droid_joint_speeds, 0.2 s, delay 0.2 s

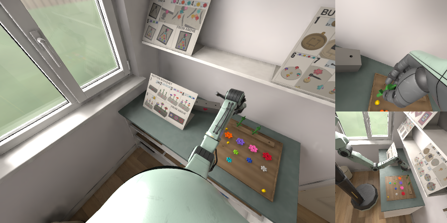R joints 35 36 88 -13 -88 17, 632 -424 992, 0 0 -100, 55 -83 0, 13, tips 20 39 149, 28 72 150, 5 71 150, -13 48 80. Torso joints 662. Base. Camera 107 0 1637, 64 0 -77, 0 -100 0

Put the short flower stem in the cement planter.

[-0.34, 0.20, -0.43, -0.11, 0.20, 0.23, 1.00, 0.000, 0.000, 0.000, 0.000, 0.000, 0.000, 0.000, 0.000, 0.000, 0.000, 0.000, 0.000, 0.000, 0.000, 0.000, 0.00]
